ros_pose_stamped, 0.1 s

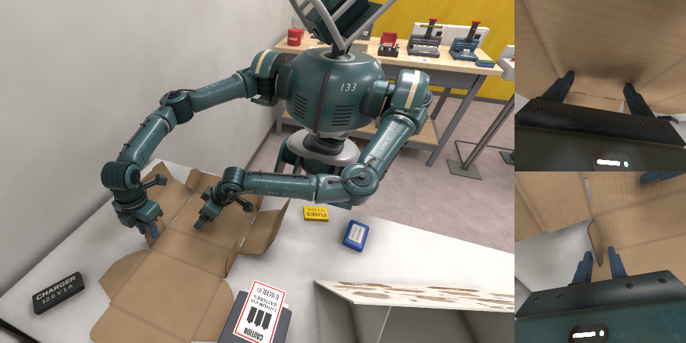R 596 -318 54, 0 0 -100, -6 100 0, 29. L 452 -233 18, 4 -52 -85, 100 7 0, 90. Base. Camera 823 128 628, -67 -33 -66, -44 90 0
right_pose: {position: {x: 0.5956, y: -0.3176, z: 0.0545}, orientation: {x: -0.031, y: 1.000, z: 0.002, w: 0.001}}
right_gripper: {position: 0.0285}
left_pose: {position: {x: 0.4516, y: -0.2326, z: 0.0181}, orientation: {x: 0.658, y: 0.703, z: -0.184, w: 0.198}}
left_gripper: {position: 0.0897}
base: {forward: 0.0000, left: 0.0000, turn_left: 0.000}

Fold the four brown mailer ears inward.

right_pose: {position: {x: 0.5960, y: -0.3183, z: 0.0521}, orientation: {x: -0.030, y: 1.000, z: -0.001, w: 0.003}}
left_pose: {position: {x: 0.4488, y: -0.2317, z: 0.0043}, orientation: {x: 0.655, y: 0.710, z: -0.178, w: 0.189}}
left_gripper: {position: 0.0900}
base: {forward: 0.0001, left: 0.0000, turn_left: 0.000}
